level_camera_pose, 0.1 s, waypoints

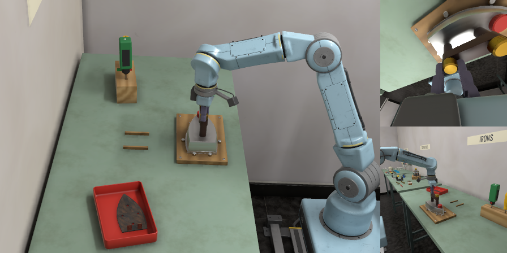R 106 1026 1569, 1 100 0, 26 0 97, 24. Base. Camera 1165, 3 56 83, 100 -6 0
R526756642501600500526500597024 B500500500

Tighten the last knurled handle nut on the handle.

R525756643501600501566498575000
